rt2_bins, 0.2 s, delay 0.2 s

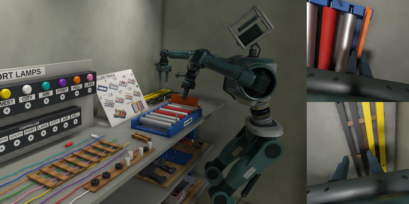R 528 -550 971, 0 0 -100, 90 -43 0, 44. L 370 -209 926, 18 -9 -98, -43 -90 0, 7. Base. Camera 449 1520 1365, 7 -96 -27, -100 -8 4

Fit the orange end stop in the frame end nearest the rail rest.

0 128 128 128 128 128 128 153 128 128 126 128 128 128 255 128 128 128
